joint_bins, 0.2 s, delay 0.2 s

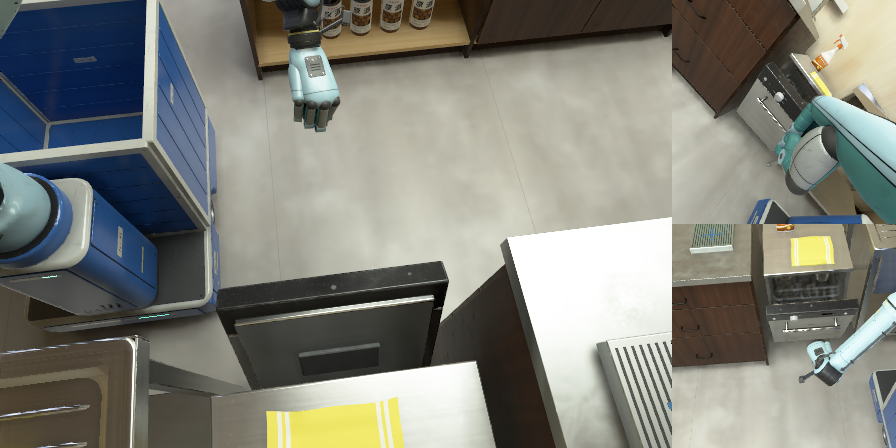R joints -113 32 15 85 -45 75 120, 137 644 712, 19 -15 -97, 96 24 16, 0, tips 25 53 95, 21 56 148, 8 51 89, -12 48 79, -26 46 71. Camera 707 613 1554, -38 4 -93, 13 99 -1

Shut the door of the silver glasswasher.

130 129 131 133 110 127 113 0 128 128 128 128 128 128 128 128 128 128 128 128 128 128 128
